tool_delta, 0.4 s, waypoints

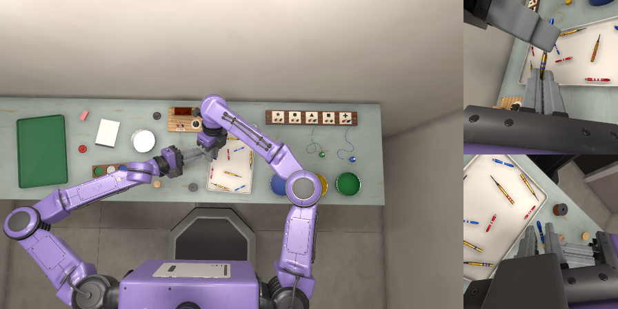R -59 1025 125, -8 83 -56, -64 -47 -61, 15. L -110 1050 136, 81 47 36, 0 61 -79, 6. Base. Camera 1169, 1 99 13, 100 -1 0

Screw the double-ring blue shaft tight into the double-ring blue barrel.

R504499507499415500500 L501500500500500500495 B500500500
